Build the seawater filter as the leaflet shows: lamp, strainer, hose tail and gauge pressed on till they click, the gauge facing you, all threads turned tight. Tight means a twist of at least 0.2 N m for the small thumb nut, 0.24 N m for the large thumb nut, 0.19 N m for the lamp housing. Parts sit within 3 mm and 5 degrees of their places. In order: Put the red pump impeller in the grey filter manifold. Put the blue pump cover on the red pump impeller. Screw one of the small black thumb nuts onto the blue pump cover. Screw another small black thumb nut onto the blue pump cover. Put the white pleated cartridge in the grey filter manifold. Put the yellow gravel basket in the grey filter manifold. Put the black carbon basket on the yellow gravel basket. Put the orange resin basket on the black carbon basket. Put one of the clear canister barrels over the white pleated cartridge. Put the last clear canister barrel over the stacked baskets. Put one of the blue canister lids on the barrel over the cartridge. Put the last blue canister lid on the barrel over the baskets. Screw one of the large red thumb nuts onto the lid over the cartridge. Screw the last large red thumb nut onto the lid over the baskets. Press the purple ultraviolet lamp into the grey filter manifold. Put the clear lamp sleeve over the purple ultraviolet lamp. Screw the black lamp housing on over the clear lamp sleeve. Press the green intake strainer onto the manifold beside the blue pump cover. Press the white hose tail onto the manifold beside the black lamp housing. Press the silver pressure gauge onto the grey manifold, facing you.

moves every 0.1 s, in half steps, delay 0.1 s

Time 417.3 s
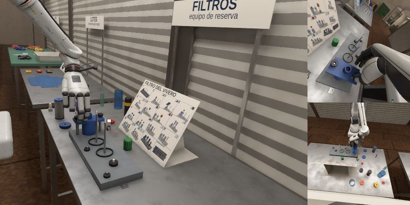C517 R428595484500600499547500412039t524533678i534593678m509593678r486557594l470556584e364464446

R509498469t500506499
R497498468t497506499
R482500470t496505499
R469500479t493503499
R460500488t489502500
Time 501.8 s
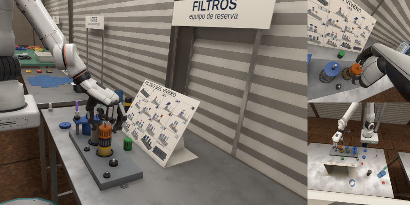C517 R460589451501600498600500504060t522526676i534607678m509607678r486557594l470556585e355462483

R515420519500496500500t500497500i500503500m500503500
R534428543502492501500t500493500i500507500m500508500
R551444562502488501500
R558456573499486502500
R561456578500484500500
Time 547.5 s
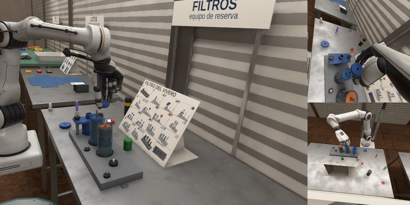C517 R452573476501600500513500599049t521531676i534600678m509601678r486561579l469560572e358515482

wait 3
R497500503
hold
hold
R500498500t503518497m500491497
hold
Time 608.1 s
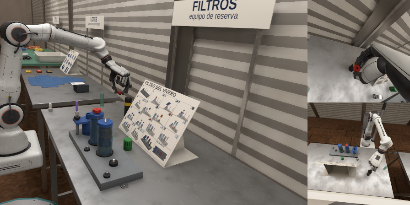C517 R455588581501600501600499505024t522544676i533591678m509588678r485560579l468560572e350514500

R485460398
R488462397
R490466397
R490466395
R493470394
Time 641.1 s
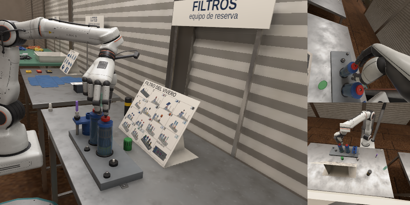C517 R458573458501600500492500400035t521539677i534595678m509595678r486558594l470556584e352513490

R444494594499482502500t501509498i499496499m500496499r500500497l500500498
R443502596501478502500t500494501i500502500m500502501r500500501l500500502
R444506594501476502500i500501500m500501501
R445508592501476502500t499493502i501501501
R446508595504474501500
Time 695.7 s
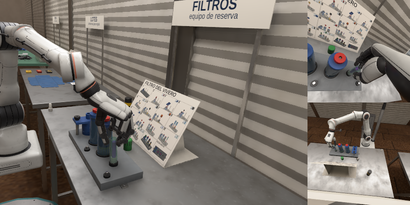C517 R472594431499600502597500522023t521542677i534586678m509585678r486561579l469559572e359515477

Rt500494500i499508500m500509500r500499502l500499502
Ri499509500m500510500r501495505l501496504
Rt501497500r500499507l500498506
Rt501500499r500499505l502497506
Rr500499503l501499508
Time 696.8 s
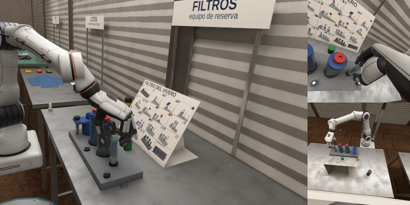C517 R472594431499600502597500522038t521537676i533596678m509596678r486558592l470555584e359515477

R499492502r500499501
R499470502r500499501
R496446507t500496501i500504500m500504500
R491424523t500490501i500510500m500509500
R488416542500498500500t500490500i500510500m500510500
R483424568
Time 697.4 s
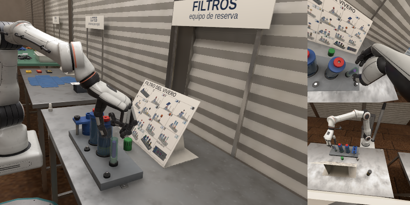C517 R471584433500600502597500522046t521533677i533600678m509600678r486557594l470555584e356515479

R477444587499498502500
R473462601499496502500
R472476604
R472486606502496501500
R472492604502496501500
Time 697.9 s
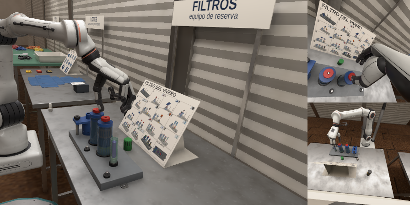C517 R465570456499600501597500525059t521526677i533607678m509607678r486557594l470555584e343513489

R474498607502496501500
R478502606502496501500
R482504607502494501500
R486506608
R488510609502496501500
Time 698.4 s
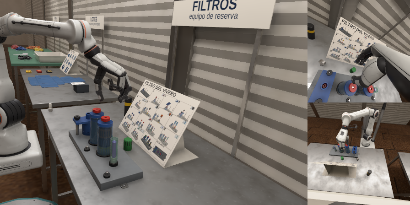C517 R459570485499600501596500528059t521526677i533607678m509607678r486557594l470555584e329513492

R491512610500496500500
R498514610501494498500
R502514609
R505518607502496499500
R508520604502496501500
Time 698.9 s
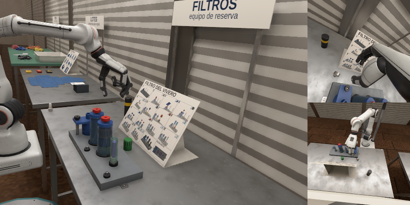C517 R458573515500600500595501531059t521526677i533607678m509607678r486557594l470555584e326514488

R512522603502496501500
R515524606502496499500
R518526605502496499500
R520526604502496499500
R523528602502496499500
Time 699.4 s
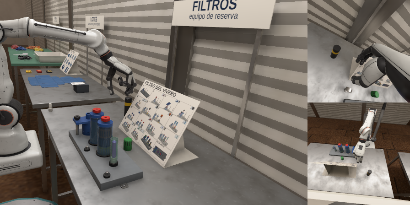C517 R461579543499600499594501535059t521526677i533607678m509607678r486557594l470555584e337513489

R521526600502496499500
R521524595
R519522587502498499500
R516520573
R513516556
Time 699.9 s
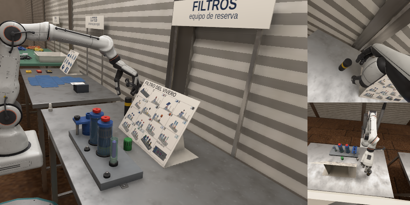C517 R467586570499600499593502537059t521526677i533607678m509607678r486557594l470555584e352514498

R510510538503498497500
R505504524
R501502511
R500500500502500501500
R501498496
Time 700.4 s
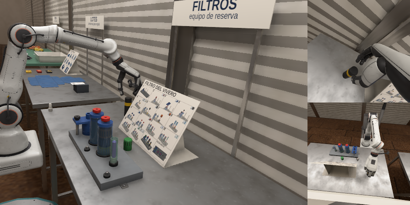C517 R469589581500600499592500538059t521526677i533607678m509607678r486557594l470555584e358515503

hold
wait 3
R499498498
R499498496
hold
R499498496
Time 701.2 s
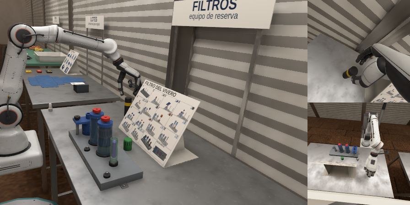C517 R469589580500600500592500538059t521526677i533607678m509607678r486557594l470555584e358515503

hold
hold
R497512497501500498500
R495528496
R495536496
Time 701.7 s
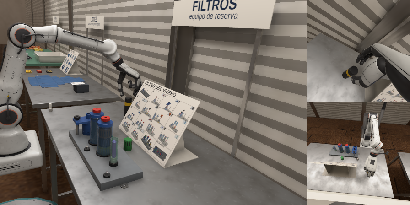C517 R469591580500600500592500538059t521526677i533607678m509607678r486557594l470555584e357515502

R499532498t500503500i500497500m500497500
R499526498t501506499i500497499m500497499r500500499
R499518498t500502500i500498500m500498500r500500499
R499508498m500499500r499500500
Rr500500501
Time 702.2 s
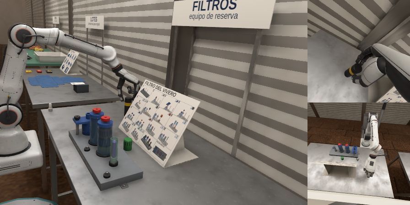C517 R469599580500600500592500538053t521530676i533604678m509605678r486557593l470555584e358515503

hold
Rt500502500i500496500m500497500
Rt500505500i500494500m500495500
Ri500494500m500495500
Rt500504500i500494500m500495500
Rt500504500i500494500m500495500
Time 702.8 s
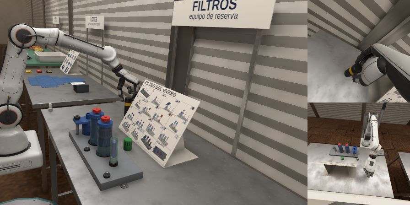C517 R469599580500600500592500538044t521533676i533598678m509599678r486557594l470555584e358515503

Ri500494500m500495500
Rt500504500i500497500m500495500
Rt500499500i500499499m500495500
Rm500495500
Rt500505499i500496499m500499499r500500499
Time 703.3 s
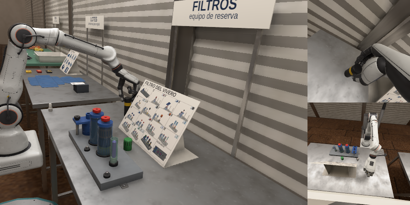C517 R469598580500600500592500538038t521534677i534594678m509592678r486557594l470555584e358515503

Rt501513498i499493499m500497499r500501496l501501498
Rt501514497m500498498r500500496l501501496
Rt501514497i499492498m500495498r500500496
Rt501514497i499491498m500494498r500500496l501501496
Ri499490498r500500496l501501497
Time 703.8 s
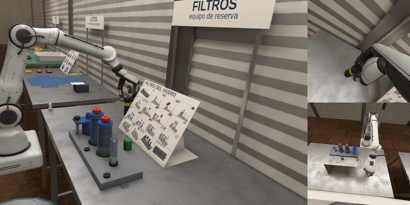C517 R469599580500600500592500538035t521537676i534594678m509592678r486557590l470556580e358515503

Rr500501496l501501497
Rt502514497r500501496l500501497
R498494499t502515496i498490497r500501496l500501497
R499474498500498500500m499494497r499501496l500501497
R497446495500494500500t502516496r499501496l500501497
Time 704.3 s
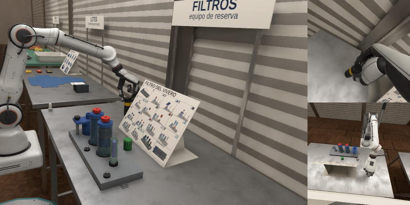C517 R469598580500600500592500538034t521537676i534593678m509591678r486558583l470558575e358515503

R495420490500486500500t502517496i499489497m500493497
R490406483500478500500t502519496r500502498
R484400470500470500500
R479402459502466501500t503519496i498489497r500502499
R474410451501464502500m499493498
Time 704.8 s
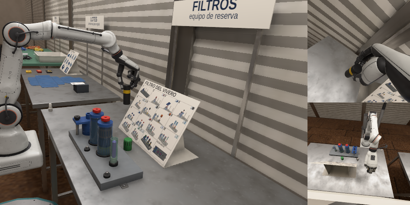C517 R466576575501600500583499555034t521537676i534593678m509591677r486560580l469559573e354514499

R472416446501464502500
R467422441499464502500
R465426434499464502500
R466432436499468502500
R468434439499472502500
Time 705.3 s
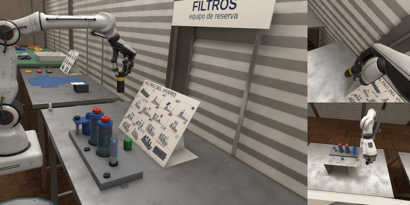C517 R458555560502600500561499580034t521537676i534593678m508591678r486561580l469559573e348513493

R472444446499478504500
R477456456499484504500
R484470468499490504500
R488478478499494504500
R493490488
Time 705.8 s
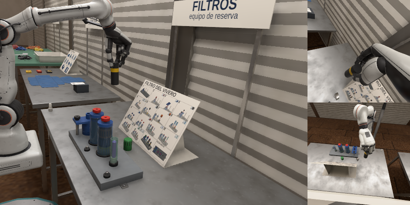C517 R452542549501600501547499588034t521537676i534593678m508591678r486561580l469559573e346513491

hold
hold
R498498499
hold
B498496500
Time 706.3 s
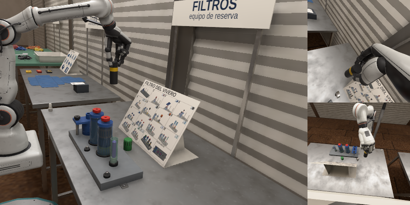C517 R451542548500600500547500588034t521537676i534593678m508591678r486561580l469559573e347513492

B495489500
B492480500
B489472500
Ri498488497m500494498 B485464500
B482458500
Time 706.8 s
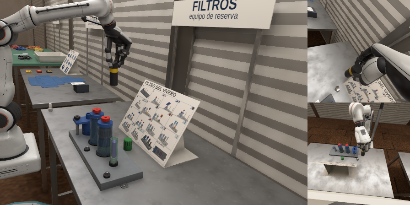C517 R453542538500600500547500588034t521537676i534593678m508591678r486561580l469559573e348513483

B480452500
B479447500
B477442500
B475439500
B473436500
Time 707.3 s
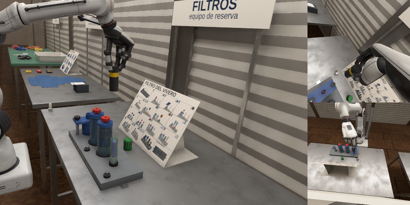C517 R458542508500600500547500588034t521537676i534593678m509591678r486561580l469559573e353513455

B473435500
B474436500
B474436500
B475439500
B475442500
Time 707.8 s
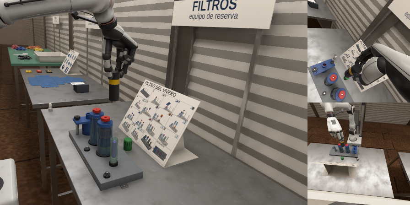C517 R465542470500600500547500588034t521537676i534593678m509591678r486561580l469559573e360513418

B477445500
B480450500
B482456500
B485463500
Rt502518496i498487496m500494498 B487470500
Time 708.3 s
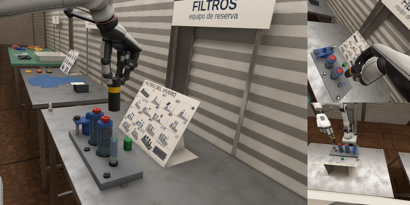C517 R470542441500600500547500588034t521537676i534593678m509591678r486561580l469559573e365513387

B491478500
B494486500
hold
R499500502498498499500
hold
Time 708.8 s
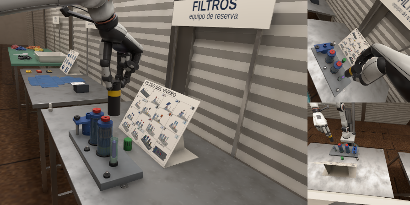C517 R472542432500600500546500589034t521536677i534593678m509591678r486561580l469559573e367513376

hold
hold
R500518494
R498540491
R499556487
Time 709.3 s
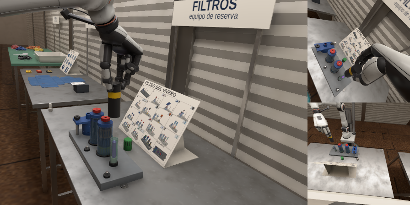C517 R472545431500600500546500589034t521536677i534593678m509591678r486561580l469559573e367513376

R499560487
R501554490
R500544494
R499534498
R499524498
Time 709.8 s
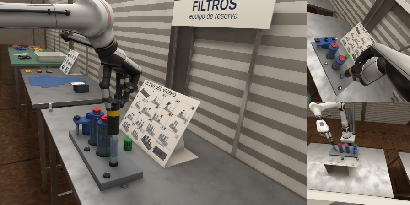C517 R472559429500600500546500589034t521536677i534593678m509591678r486561580l469559573e363513375

R499510498
hold
R498498499
hold
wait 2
R504508509499502502500
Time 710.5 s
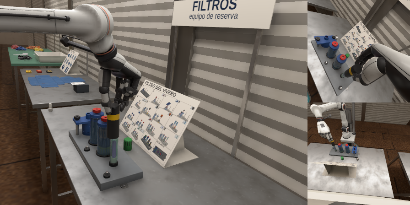C517 R472562429500600500546500589034t521536677i534593678m509591678r486561580l469559573e362513375

R510520517497502503500
R509538513
R503552503
R498560499
R499558498
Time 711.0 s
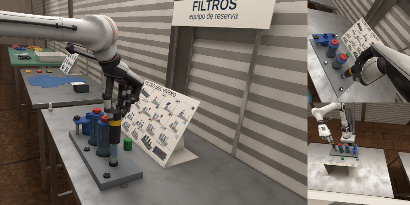C517 R474570432498600498546503589034t521536677i534593678m509591678r486561580l469559573e365513375

R498554499
R499550498
R499540498
R499528498
R498514499
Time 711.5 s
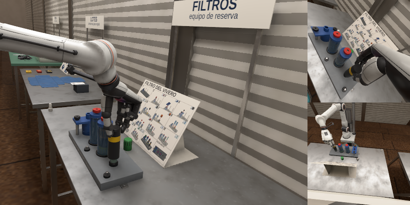C517 R474584432498600498546502589034t521536677i534593678m509591678r486561580l469559573e365513375

hold
hold
Ri498487496m500495498
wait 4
R498498499
hold
hold
hold
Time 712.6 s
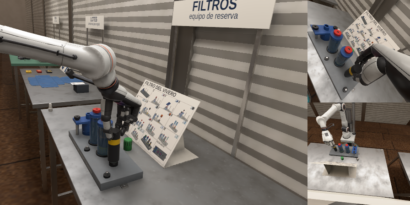C517 R474586432499600498546502589034t521536677i534593678m509591678r486561580l469559573e364513375

R500502500
R498506499
R499508498499500502500
R499506498
R501508498
R498508499
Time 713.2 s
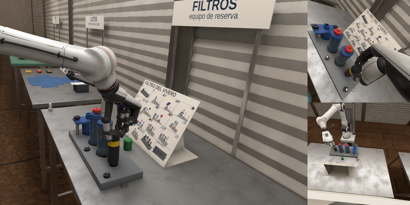C517 R473588432498600498546503589034t521536677i534593678m509591678r486561580l469559573e365513375

R500508500
R500508500
R499508498
R496510499
R498498499
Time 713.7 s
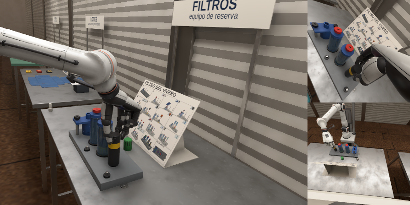C517 R474590432498600498547503588034t521536677i534593678m509591677r486561580l469559573e365513376

hold
hold
hold
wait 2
R496498499500514500500t504522495i498485496
R496500499500528500500t503518496i498488497
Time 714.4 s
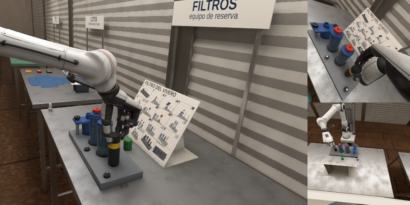C517 R474590432498600498548503588034t520536677i534593678m509591678r486561580l469559573e365513376

R498500499501534498500t502506499i499496499m500498500
R500498500501532498500t501499500i500501500m500500499
R504498507501520496500t501498500i500501500m500501500
R508498517502508494500t501498500i500502500m500502500
R499498525t502500500i500503500m500503501
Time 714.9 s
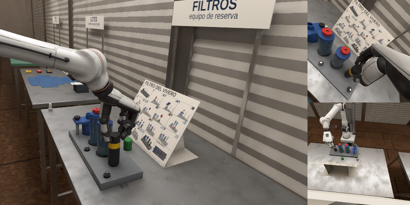C517 R474590433499600499567501574040t519531677i534594678m509592677r486561580l469559573e360513374

R490500528t503501499i500507500m500508500r500499502l500499502
R491500533m500508500r500496504l500498505
R498500535t504506499r500497509l500498504
R511500534t502508499i500502500m500503500r500500506l501498508
R520500533t501510499r500500505
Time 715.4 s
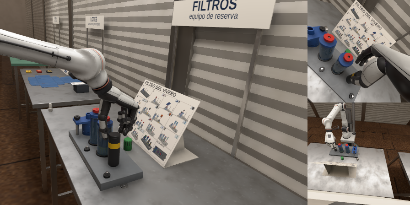C517 R473590441500600499568501573055t523524677i534601678m509601678r486557586l469557577e360513374

R531500523t499510499r500500503l501499506
R538498511t497508499r500500503
R542498498r500500503
R542498483t493502500r500500503
R534500470t492498500
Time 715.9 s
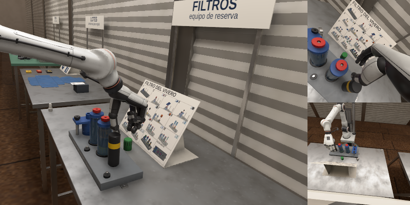C517 R481590445499600499568501573043t527538675i534602678m509602678r486558592l470555584e368513377

R524502459t491494501
R509502455t493490501
R494502457t496487502
R479500463t499486502
R470500473t502488502
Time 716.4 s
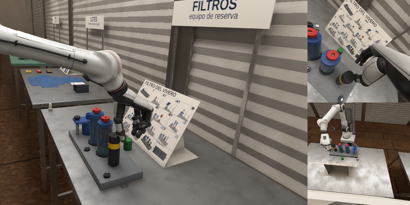C517 R485590435500600500568500574047t516533676i534602678m509602678r486558593l470556584e370513377

R467498484t504492501
R466498495500500500500t505496500
R468498503t505499500
R471500513t504502500
R478500519t504504500
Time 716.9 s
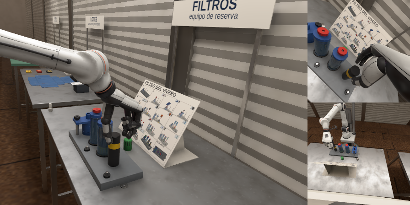C517 R476590433501600500568499574057t520523677i534602678m509602678r486558593l470556584e361513374

R483498524t503505500
R489498530t502507500
R496498534t501508499
R510500532t500508499
R521500529t499509499
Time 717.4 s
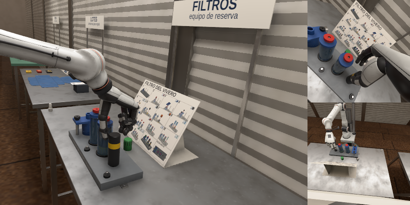C517 R473590441500600500568500574055t524525677i534602678m509602678r486558593l470556584e360513374

R531500521t498509499
R538498513t496508499
R540498497t495505499
R540500482t493501500
R534500470t492497500
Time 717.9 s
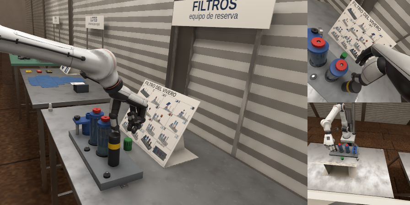C517 R482590445499600500568501573043t526538676i534602678m509602678r486558593l470556584e368513377

R524502459t492493501
R507502454t494490501
R494502455t496488501
R479500463t499487502
R471500471t502489502
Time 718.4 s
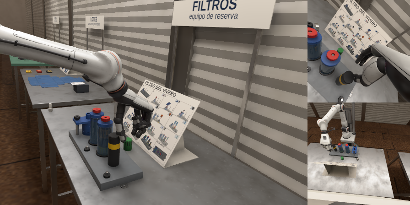C517 R485590435500600500568500574047t516533676i534602678m509602678r486558593l470556584e370513377

R468498482t504493501
R466498495t505496500
R467498505t505499500
R470500512t505502500
R476500518t504504500
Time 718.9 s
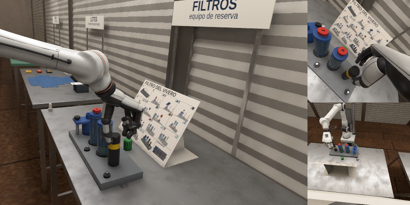C517 R477590433501600500568500574057t520523677i534602678m509602678r486558593l470556584e361513374

R483500524t503505500
R490498528t502507500
R497498532t501508499
R510498532t500508499
R520500531t499509499
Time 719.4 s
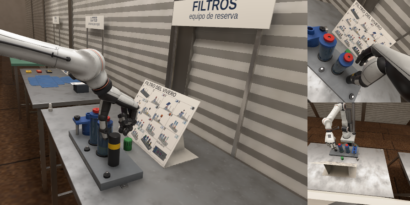C517 R473590441500600500568500574055t524525677i534602678m509602678r486558593l470556584e360513374

R531500523t498508499
R538498513t496507499
R542498498t495505499
R540500482t493501500
R534500468t492498500
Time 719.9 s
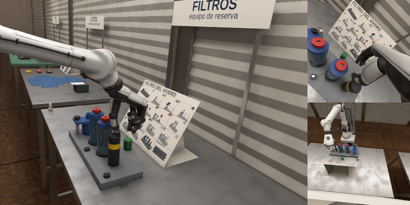C517 R482590445499600500568501573043t526537676i534602678m509602678r486558593l470556584e368513377

R524502459t493494501
R507502454t494491501
R496502457t497489501
R493500473t499487501
R495500488t502488501
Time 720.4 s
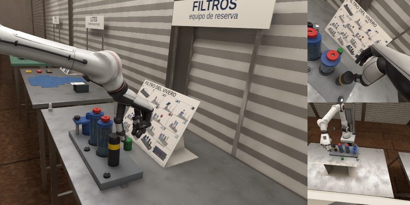C517 R485590436500600500568500574047t516533676i534602678m509602678r486558593l470556584e370513377

Rt503493501
Rt504495501
R497500497t505497501
R484500489t505499501
R474498482t506501501
